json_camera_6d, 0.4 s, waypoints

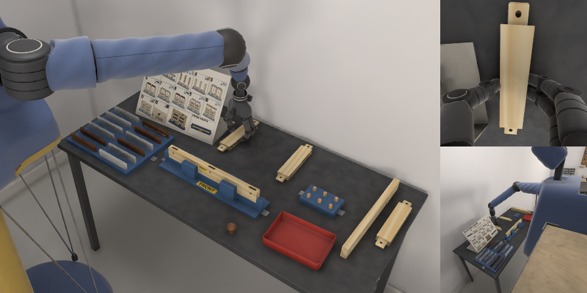R 81 -58 2139, 0 77 64, 77 41 -49, 42, tips 0 -33 176, 15 31 178, -15 31 178. Base. Camera 1331, 0 -77 -64
{"arm": {"position": [0.081, -0.058, 2.139], "rotation": [0.636, -0.495, 0.592, 0.772, 0.408, -0.488], "gripper": 0.042, "thumb": [0.000, -0.033, 0.176], "index": [0.015, 0.031, 0.178], "middle": [-0.015, 0.031, 0.178]}, "base": [0.000, 0.000, 0.000]}

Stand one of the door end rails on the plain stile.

{"arm": {"position": [0.086, -0.087, 2.097], "rotation": [0.733, -0.472, 0.490, 0.680, 0.477, -0.557], "gripper": 0.027, "thumb": [0.000, -0.008, 0.167], "index": [0.015, 0.011, 0.172], "middle": [-0.015, 0.011, 0.172]}, "base": [0.000, 0.000, 0.000]}
